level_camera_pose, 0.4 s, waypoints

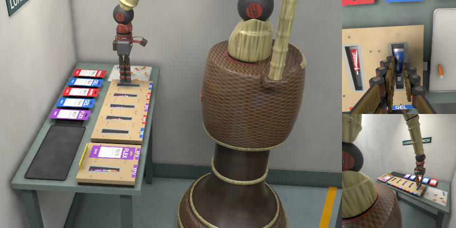R -169 803 1516, 0 100 0, 6 0 100, 14. Camera 871, 2 54 84, 100 -3 0
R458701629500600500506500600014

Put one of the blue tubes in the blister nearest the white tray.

R458703629501600500500500600012
